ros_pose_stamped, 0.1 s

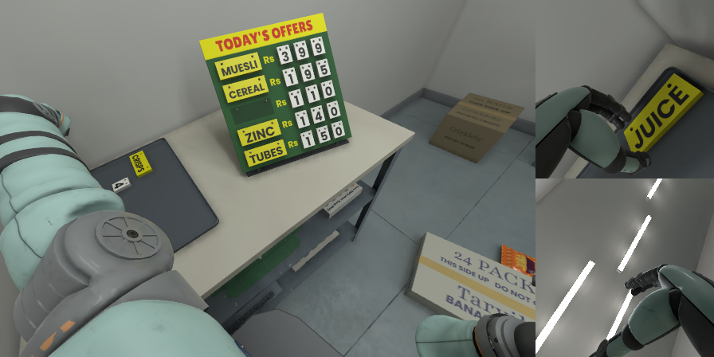R 288 -112 316, 15 44 88, 5 -90 44, 81, tips 13 -10 103, 18 89 104, 3 90 105. L 27 817 55, -5 -13 -99, 97 -23 -2, 42, tips 13 -12 104, 18 -66 105, 4 -66 105. Base. Head 39 42. Camera 139 55 482, 46 47 -75, 62 -78 -10
right_pose: {position: {x: 0.2882, y: -0.1122, z: 0.3156}, orientation: {x: -0.077, y: -0.227, z: -0.971, w: 0.008}}
right_gripper: {position: 0.0806}
right_thumb: {thumb_x: 0.0126, thumb_y: -0.0104, thumb_z: 0.1033}
right_index: {index_x: 0.0178, index_y: 0.0891, index_z: 0.1043}
right_middle: {middle_x: 0.0034, middle_y: 0.0897, middle_z: 0.1053}
left_pose: {position: {x: 0.0265, y: 0.8168, z: 0.0550}, orientation: {x: 0.783, y: 0.619, z: -0.062, w: 0.035}}
left_gripper: {position: 0.0419}
left_thumb: {thumb_x: 0.0127, thumb_y: -0.0118, thumb_z: 0.1044}
left_index: {index_x: 0.0178, index_y: -0.0663, index_z: 0.1052}
left_middle: {middle_x: 0.0036, middle_y: -0.0664, middle_z: 0.1053}
base: {forward: 0.0000, left: 0.0000, turn_left: 0.000}
head: {pan: 0.680, tilt: 0.733}

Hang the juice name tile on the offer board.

right_pose: {position: {x: 0.2889, y: -0.1119, z: 0.3154}, orientation: {x: -0.078, y: -0.226, z: -0.971, w: 0.008}}
right_thumb: {thumb_x: 0.0126, thumb_y: -0.0103, thumb_z: 0.1033}
right_index: {index_x: 0.0178, index_y: 0.0890, index_z: 0.1043}
right_middle: {middle_x: 0.0034, middle_y: 0.0896, middle_z: 0.1053}
left_pose: {position: {x: 0.0118, y: 0.8390, z: 0.0427}, orientation: {x: 0.791, y: 0.612, z: -0.014, w: 0.006}}
left_gripper: {position: 0.0421}
left_thumb: {thumb_x: 0.0129, thumb_y: -0.0119, thumb_z: 0.1044}
left_index: {index_x: 0.0178, index_y: -0.0659, index_z: 0.1052}
left_middle: {middle_x: 0.0036, middle_y: -0.0662, middle_z: 0.1053}
